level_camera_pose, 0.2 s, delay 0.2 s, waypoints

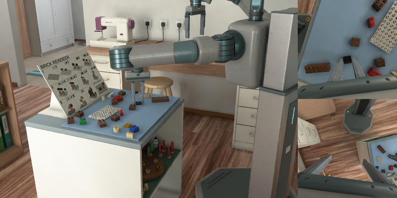R 269 355 1971, 0 100 0, -72 0 -70, 128. L -68 656 1671, 0 100 0, -99 0 -16, 34. Camera 685, -1 36 93, 100 2 0
R567589743500600500428500430128 L483664668500600500401500484034

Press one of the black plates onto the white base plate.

R567589743500600500428500431128 L483664668500600500401500484000
